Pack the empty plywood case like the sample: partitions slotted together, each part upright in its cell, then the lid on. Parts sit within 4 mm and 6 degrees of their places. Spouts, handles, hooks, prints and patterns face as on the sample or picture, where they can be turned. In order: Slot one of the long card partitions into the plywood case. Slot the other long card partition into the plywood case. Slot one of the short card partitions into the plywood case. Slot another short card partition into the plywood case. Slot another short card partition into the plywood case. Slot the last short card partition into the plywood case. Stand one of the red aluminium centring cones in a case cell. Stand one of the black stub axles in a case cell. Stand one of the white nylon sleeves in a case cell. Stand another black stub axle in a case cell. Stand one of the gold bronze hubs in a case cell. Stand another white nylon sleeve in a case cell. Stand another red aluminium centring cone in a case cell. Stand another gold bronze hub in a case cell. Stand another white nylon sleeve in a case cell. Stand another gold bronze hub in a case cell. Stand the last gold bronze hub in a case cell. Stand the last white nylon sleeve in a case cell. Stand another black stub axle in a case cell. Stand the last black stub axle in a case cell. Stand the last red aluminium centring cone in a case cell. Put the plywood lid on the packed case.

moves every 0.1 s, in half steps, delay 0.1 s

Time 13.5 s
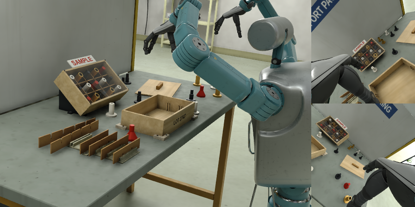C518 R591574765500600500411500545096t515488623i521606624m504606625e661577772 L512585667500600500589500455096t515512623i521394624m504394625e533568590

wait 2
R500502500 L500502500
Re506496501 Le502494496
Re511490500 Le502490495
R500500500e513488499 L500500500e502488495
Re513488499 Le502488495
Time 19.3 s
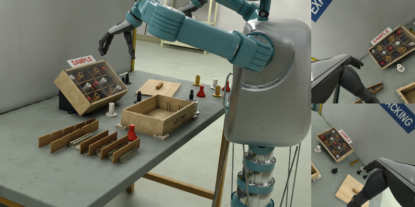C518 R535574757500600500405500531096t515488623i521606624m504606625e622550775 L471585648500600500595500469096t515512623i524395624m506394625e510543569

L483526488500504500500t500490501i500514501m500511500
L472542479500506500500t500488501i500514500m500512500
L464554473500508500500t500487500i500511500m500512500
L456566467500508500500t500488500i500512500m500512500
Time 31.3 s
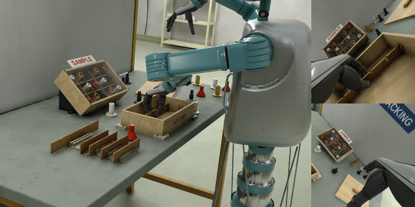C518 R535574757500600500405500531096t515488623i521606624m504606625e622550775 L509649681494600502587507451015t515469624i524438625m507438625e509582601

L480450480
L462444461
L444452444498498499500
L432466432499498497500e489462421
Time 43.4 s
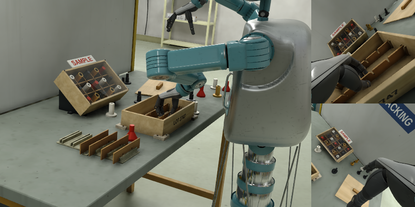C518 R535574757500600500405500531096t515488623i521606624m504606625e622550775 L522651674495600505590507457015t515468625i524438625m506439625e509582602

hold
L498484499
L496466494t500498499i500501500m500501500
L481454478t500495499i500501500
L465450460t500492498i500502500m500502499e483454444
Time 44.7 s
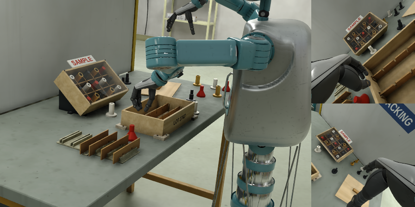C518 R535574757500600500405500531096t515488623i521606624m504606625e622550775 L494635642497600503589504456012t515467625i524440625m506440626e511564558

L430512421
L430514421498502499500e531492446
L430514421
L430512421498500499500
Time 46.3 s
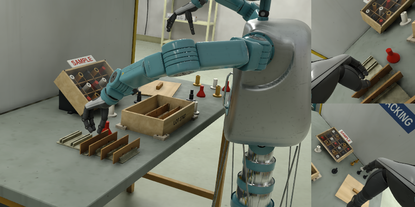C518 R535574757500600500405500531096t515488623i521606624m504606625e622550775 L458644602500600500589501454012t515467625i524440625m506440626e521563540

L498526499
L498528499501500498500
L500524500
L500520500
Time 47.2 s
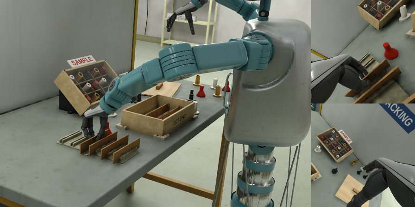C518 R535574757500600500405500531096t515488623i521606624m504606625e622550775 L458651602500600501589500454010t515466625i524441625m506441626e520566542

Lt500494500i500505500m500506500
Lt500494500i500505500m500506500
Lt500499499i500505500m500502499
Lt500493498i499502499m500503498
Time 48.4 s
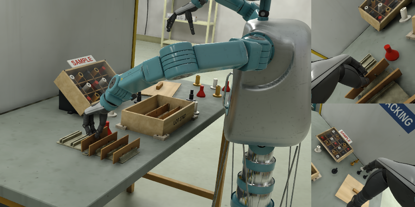C518 R535574757500600500405500531096t515488623i521606624m504606625e622550775 L459646603501600500588500453000t515459624i524445625m506446626e520564541

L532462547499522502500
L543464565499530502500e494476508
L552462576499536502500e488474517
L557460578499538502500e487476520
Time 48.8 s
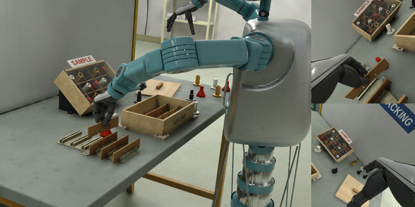C518 R535574757500600500405500531096t515488623i521606624m504606625e622550775 L467638615498600500577501436000t515459624i524445625m506446626e520560542

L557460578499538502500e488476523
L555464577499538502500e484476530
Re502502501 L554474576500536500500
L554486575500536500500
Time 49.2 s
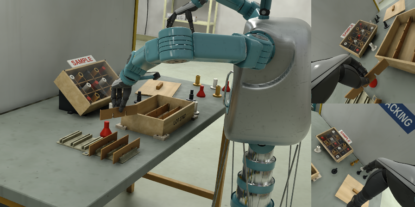C518 R535574756500600500405500531096t515488623i521606624m504606625e622550775 L480630632497600500556501417000t515459624i524445625m506446626e516555548

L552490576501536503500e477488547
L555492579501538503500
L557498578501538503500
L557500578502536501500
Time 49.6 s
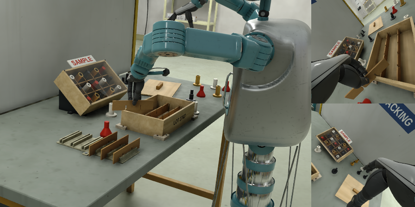C518 R535574757500600500405500531096t515488623i521606624m504606625e622550775 L492629649495600501530502405000t515459624i524445625m506446626e511553559

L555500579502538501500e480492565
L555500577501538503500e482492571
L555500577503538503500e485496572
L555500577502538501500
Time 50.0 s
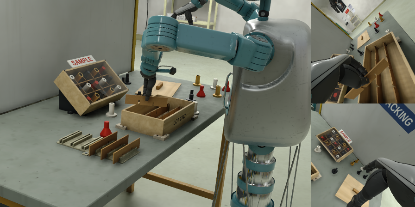C518 R535574757500600500405500531096t515488623i521606624m504606625e622550775 L504629666494600503502503400000t515459624i524445625m506446626e507552575

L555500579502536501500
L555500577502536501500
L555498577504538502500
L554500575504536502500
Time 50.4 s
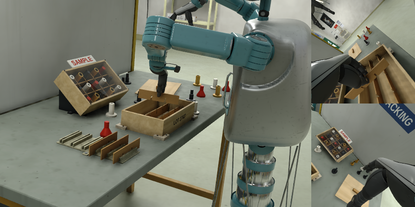C518 R535574757500600500405500531096t515488623i521606624m504606625e622550775 L516629683494600506474505404000t515459624i524445625m506446626e506556591

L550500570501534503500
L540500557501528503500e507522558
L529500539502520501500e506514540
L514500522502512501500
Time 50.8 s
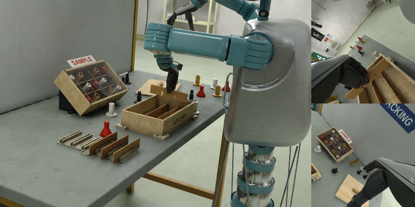C518 R535574757500600500405500531096t515488623i521606624m504606625e622550775 L526629695495600508455505411000t515459624i524445625m506446626e507561603

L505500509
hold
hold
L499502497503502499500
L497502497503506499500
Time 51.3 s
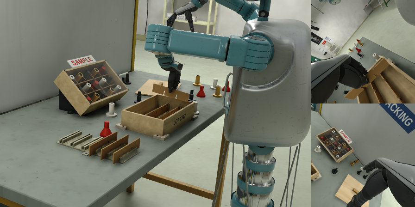C518 R535574757500600500405500531096t515488623i521606624m504606625e622550775 L526629696495599509452505412000t515459624i524445625m506446626e507562604

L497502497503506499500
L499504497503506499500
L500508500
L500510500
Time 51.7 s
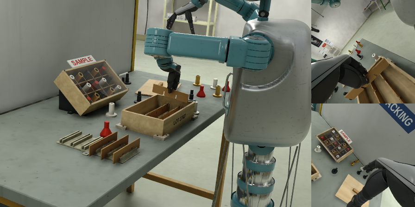C518 R535574757500600500405500531096t515488623i521606624m504606625e622550775 L526629696496599511449508415000t515459624i524445625m506446626e507565603

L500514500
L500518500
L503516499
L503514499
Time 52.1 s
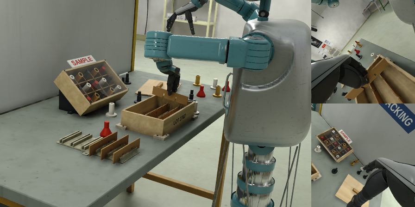C518 R535574757500600500405500531096t515488623i521606624m504606625e622550775 L526633696496599511448507415000t515459624i524445625m506446626e507567603

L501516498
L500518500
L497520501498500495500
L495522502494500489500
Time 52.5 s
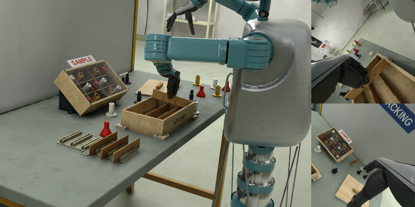C518 R535574757500600500405500531096t515488623i521606624m504606625e622550775 L526636696496599511448508415000t515459624i524445625m506446626e508570603

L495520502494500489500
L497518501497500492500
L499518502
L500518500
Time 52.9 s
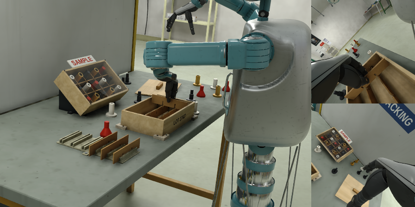C518 R535574757500600500405500531096t515488623i521606624m504606625e622550775 L526641696504600508449508414000t515459624i524445625m506446626e509576605

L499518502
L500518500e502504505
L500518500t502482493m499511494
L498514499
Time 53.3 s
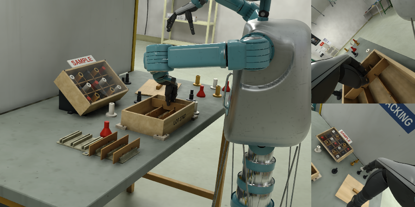C518 R535574757500600500405500531096t515488623i521606624m504606625e622550775 L526644696503600508449509414000t515459624i524445625m506446626e509577605

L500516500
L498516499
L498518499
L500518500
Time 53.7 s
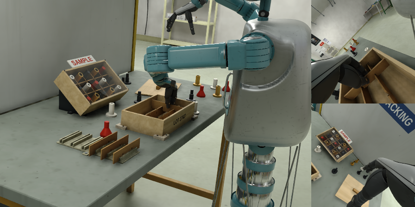C518 R535574757500600500405500531096t515488623i521606624m504606625e622550775 L526647696503600508449509414000t515459624i524446625m507447625e510579606

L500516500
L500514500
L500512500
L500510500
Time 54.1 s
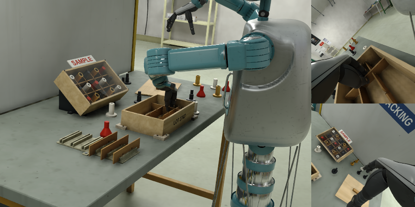C518 R535574757500600500405500531096t515488623i521606624m504606625e622550775 L526650696503600508449509414000t516459624i524446625m507447625e510581606

hold
hold
L500508500498500499500t501490497i499505499m499505498
Lt500501500i500501500m500501500
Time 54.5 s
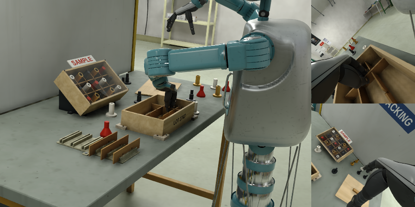C518 R535574756500600500405500531096t515488623i521606624m504606625e622550775 L526650696503600508449508414000t516460624i524445625m507447625e510581606

Li500499500m500499500
Lt500501500i500498500m500498500
Lt500501500i500497500m500497500
Lt500502500i500497500m500497500
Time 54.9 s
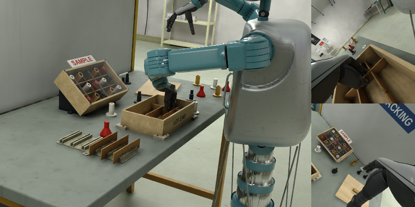C518 R535574757500600500405500531096t515488623i521606624m504606625e622550775 L525651696504600507449508414003t516462625i524443626m507444626e510582606

Lt500507500i500494500m500493500
L500500500t500506500i500496500m500495500
hold
L500496500
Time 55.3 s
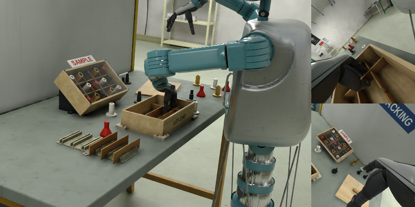C518 R535574757500600500405500531096t515488623i521606624m504606625e622550775 L526651696504600507449508414014t515468625i524438625m507439626e510582606

L500482500
L499468497
L493460490500498500500
L488460482500494500500e487462479
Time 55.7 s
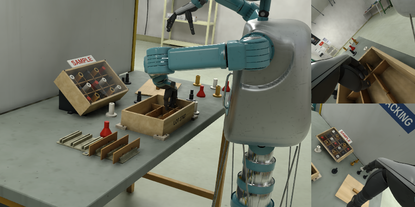C518 R535574757500600500405500531096t515488623i521606624m504606625e622550775 L525645695503600507450508414015t515468625i524438625m507438626e509578604

L480468467500484500500
L471478452498474499500
L464486438498468499500
L458488427497466501500
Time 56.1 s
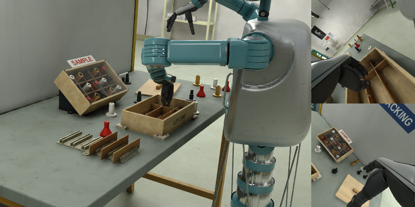C518 R535574757500600500405500531096t515488623i521606624m504606625e622550775 L519640686502600507465507407015t515468625i524438625m507438626e506569594

L454488422497464501500e497446429
L454488422498462499500e502446431
L454490422498462499500e507458431
L454490422498464499500e511466431
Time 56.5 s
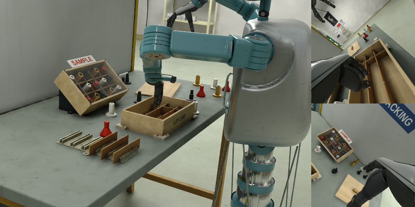C518 R535574757500600500405500531096t515488623i521606624m504606625e622550775 L509638669500600506492506401015t515468625i524438625m507438626e506558578

L454488422496464498500e515480428
L455488423496462500500e518494425
L455494423497462501500e522500427
L453496424498464499500
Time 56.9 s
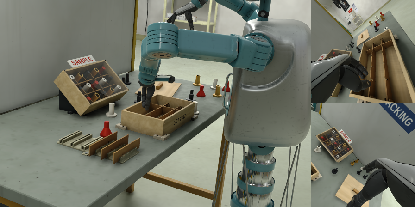C518 R535574757500600500405500531096t515488623i521606624m504606625e622550775 L498635652498600505520505402015t515468625i524438625m507438626e510556562

L454500422496464498500
L454504422498462499500
L454508422498462499500
L454512422498464499500
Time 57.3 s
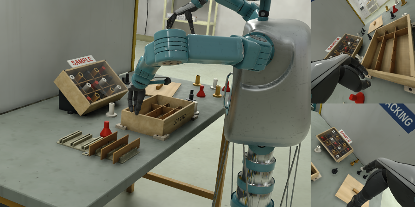C518 R535574757500600500405500531096t515488623i521606624m504606625e622550775 L488636635498600503547503412015t515468625i524438625m507438626e516559548

L454514422498464499500
L453514424498462499500e524504465
L451512423496462498500e522502470
L454512422498464499500e525510469
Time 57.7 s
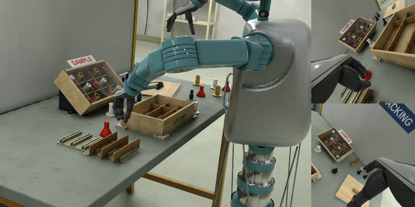C518 R535574757500600500405500531096t515488623i521606624m504606625e622550775 L478639618499600501569502428015t515468625i524438625m507438626e522561539

L455514423498464499500e523512473
L456514426498466499500e517508481
L461512439498470499500
L472510455498478499500
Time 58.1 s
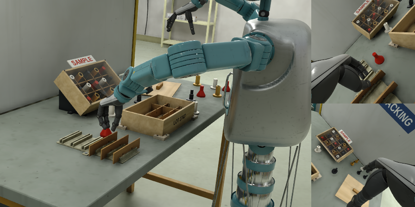C518 R535574757500600500405500531096t515488623i521606624m504606625e622550775 L468642603500600500585500447015t515468625i524438625m507438626e526563535

L484510473498486499500
L491510485
L497508497
hold
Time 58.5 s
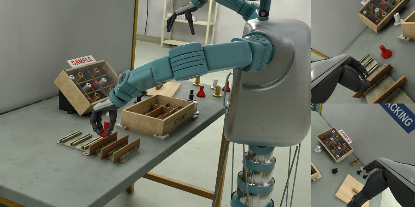C518 R535574757500600500405500531096t515488623i521606624m504606625e622550775 L466644599500600499588500453015t515468625i524438625m507438626e526564534

hold
L500500500
hold
L500508500
L500518500
L502524501502498501500
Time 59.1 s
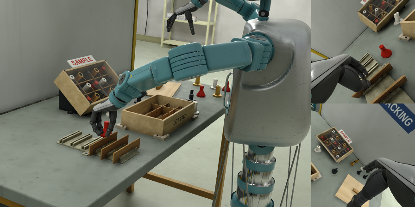C518 R535574757500600500405500531096t515488623i521606624m504606625e622550775 L466645599500600499588500453015t515468625i524438625m507438626e525565535

L502526501
L502524501
L500520500
hold
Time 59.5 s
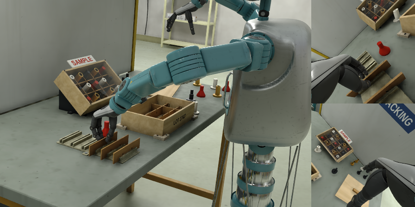C518 R535574757500600500405500531096t515488623i521606624m504606625e622550775 L466650599500600500589500453015t515468625i524438625m507438626e525567536

L500504500
hold
Lt500494500i500505500m500506500
hold
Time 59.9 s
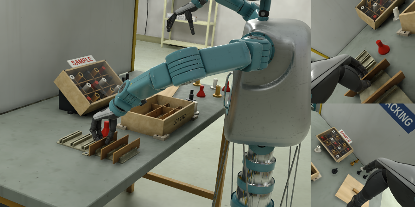C518 R535574757500600500405500531096t515488623i521606624m504606625e622550775 L466651599500600500589500453013t515467625i524439626m507440626e525567536

Lt500494500i500506500m500506500
Lt500494500i500506500m500506500
Lt500495500i500506500m500505500
Lt500496499i500502499m499502499
